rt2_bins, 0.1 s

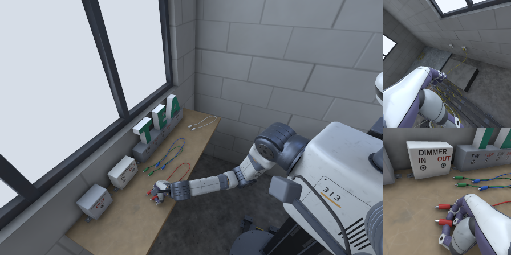R 396 -521 795, 46 -11 -88, -26 -96 -2, 2, tips 18 34 105, 19 58 106, 6 43 71, -10 40 64, -21 39 58. L 451 -13 1243, 0 0 -100, -100 0 0, 96, tips 15 12 123, 21 -106 124, 4 -106 125, -13 -107 122, -28 -104 102. Base. Camera 517 -78 1593, -47 -61 -64, -79 61 0

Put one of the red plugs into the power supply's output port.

0 129 127 132 128 128 128 255 128 132 125 128 125 126 128 128 126 128 128 126 128 129 127 128 128 128 128 128 128 0 128 128 128 128 128 128 128 128 128 128 128 128 128 128 128 128 128 128
